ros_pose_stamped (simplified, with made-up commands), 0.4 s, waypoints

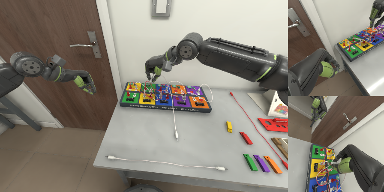R 548 17 179, 19 9 -98, 48 86 17, 0, tips 15 37 125, 16 57 126, 7 45 63, -10 43 56, -22 41 51. L 470 286 143, -5 -39 -92, -99 14 -1, 0, tips 14 -41 124, 18 -52 126, 7 -44 69, -10 -41 61, -21 -40 55. Base. Head 6 42. Camera 105 10 466, 74 7 -67, 10 -100 0
right_pose: {position: {x: 0.5480, y: 0.0170, z: 0.1787}, orientation: {x: 0.256, y: 0.961, z: 0.067, w: 0.081}}
right_gripper: {position: 0.0000}
right_thumb: {thumb_x: 0.0151, thumb_y: 0.0373, thumb_z: 0.1249}
right_index: {index_x: 0.0158, index_y: 0.0572, index_z: 0.1262}
right_middle: {middle_x: 0.0068, middle_y: 0.0449, middle_z: 0.0627}
right_ring: {ring_x: -0.0098, ring_y: 0.0430, ring_z: 0.0563}
right_little: {little_x: -0.0221, little_y: 0.0412, little_z: 0.0512}
left_pose: {position: {x: 0.4695, y: 0.2865, z: 0.1431}, orientation: {x: 0.641, y: -0.742, z: 0.133, w: 0.147}}
left_gripper: {position: 0.0000}
left_thumb: {thumb_x: 0.0142, thumb_y: -0.0408, thumb_z: 0.1237}
left_index: {index_x: 0.0181, index_y: -0.0518, index_z: 0.1257}
left_middle: {middle_x: 0.0065, middle_y: -0.0439, middle_z: 0.0687}
left_ring: {ring_x: -0.0098, ring_y: -0.0410, ring_z: 0.0610}
left_little: {little_x: -0.0214, little_y: -0.0400, little_z: 0.0552}
base: {forward: 0.0000, left: 0.0000, turn_left: 0.000}
head: {pan: 0.100, tilt: 0.733}

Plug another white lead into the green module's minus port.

right_pose: {position: {x: 0.6079, y: 0.0149, z: 0.1433}, orientation: {x: 0.034, y: 0.976, z: 0.047, w: 0.212}}
right_gripper: {position: 0.0004}
right_thumb: {thumb_x: 0.0165, thumb_y: 0.0542, thumb_z: 0.1190}
right_index: {index_x: 0.0187, index_y: 0.0400, index_z: 0.1195}
right_middle: {middle_x: 0.0067, middle_y: 0.0448, middle_z: 0.0629}
right_ring: {ring_x: -0.0099, ring_y: 0.0432, ring_z: 0.0561}
right_little: {little_x: -0.0219, little_y: 0.0412, little_z: 0.0511}
left_pose: {position: {x: 0.4696, y: 0.2867, z: 0.1429}, orientation: {x: 0.641, y: -0.742, z: 0.133, w: 0.147}}
left_gripper: {position: 0.0001}
left_thumb: {thumb_x: 0.0150, thumb_y: -0.0455, thumb_z: 0.1226}
left_index: {index_x: 0.0182, index_y: -0.0493, index_z: 0.1247}
left_middle: {middle_x: 0.0065, middle_y: -0.0439, middle_z: 0.0686}
left_ring: {ring_x: -0.0099, ring_y: -0.0411, ring_z: 0.0610}
left_little: {little_x: -0.0206, little_y: -0.0401, little_z: 0.0557}
